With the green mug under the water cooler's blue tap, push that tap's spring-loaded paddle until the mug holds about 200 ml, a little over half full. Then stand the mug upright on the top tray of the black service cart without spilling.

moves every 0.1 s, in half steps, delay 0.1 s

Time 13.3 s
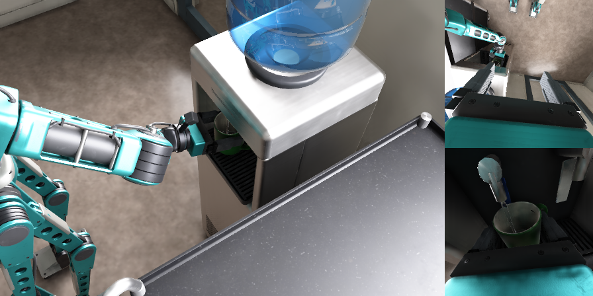C556 R511738425589525539540501408079e469668357 L446627429500600500448500585094e401585486

hold
hold
hold
hold
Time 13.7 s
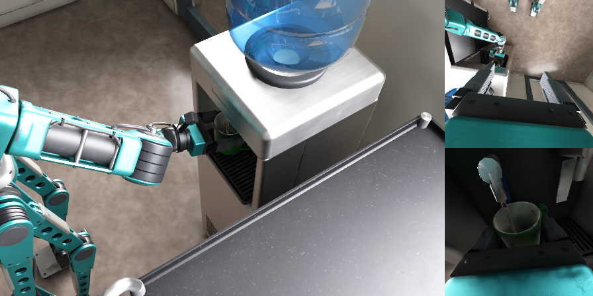C556 R511738425589525539540501408079e469668357 L446627429500600500448500585094e401585486

hold
hold
hold
hold
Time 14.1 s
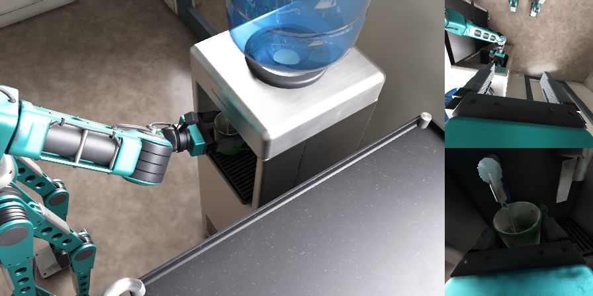C556 R511738425589525539540501408079e469668357 L446627429500600500448500585094e401585486

hold
hold
hold
hold
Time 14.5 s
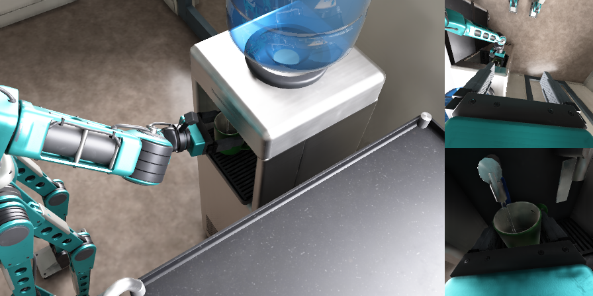C556 R511738425589525539540501408079e469668357 L446627429500600500448500585094e401585486

hold
hold
hold
hold
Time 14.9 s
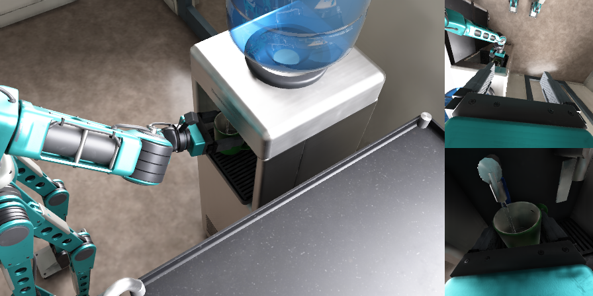C556 R511738425589525539540501408079e469668357 L446627429500600500448500585094e401585486

hold
hold
hold
hold
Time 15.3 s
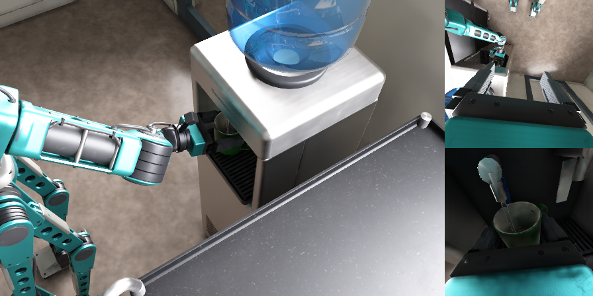C556 R511738425589525539540501408079e469668357 L446627429500600500448500585094e401585486

hold
hold
hold
hold
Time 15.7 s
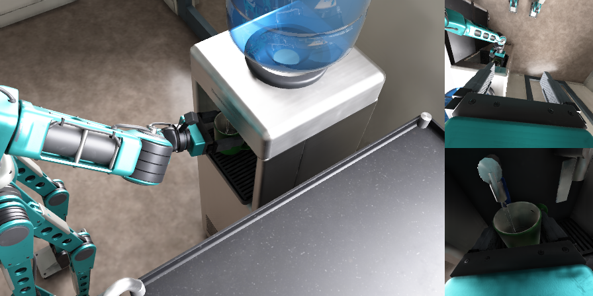C556 R511738425589525539540501408079e469668357 L446627429500600500448500585094e401585486

hold
hold
hold
hold
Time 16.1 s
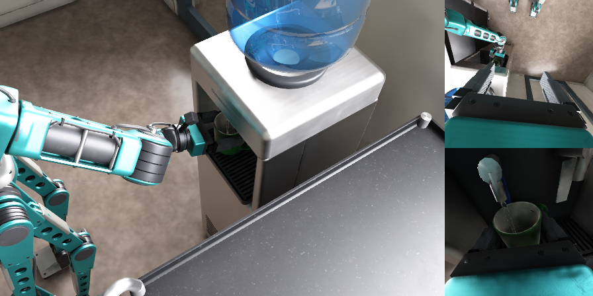C556 R511738425589525539540501408079e469668357 L446627429500600500448500585094e401585486

hold
hold
hold
hold
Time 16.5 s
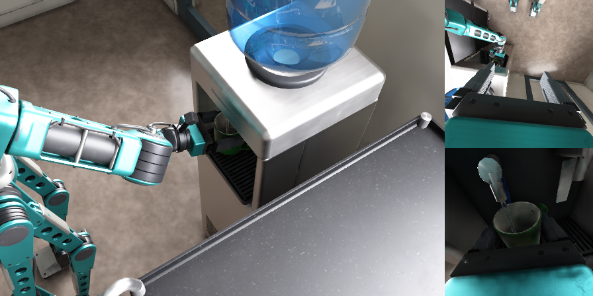C556 R511738425589525539540501408079e469668357 L446627429500600500448500585094e401585486

hold
hold
hold
hold
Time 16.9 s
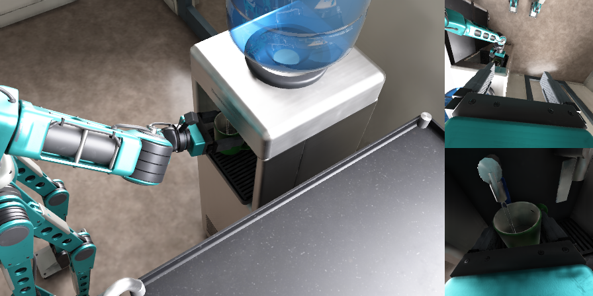C556 R511738425589525539540501408079e469668357 L446627429500600500448500585094e401585486

hold
hold
hold
hold
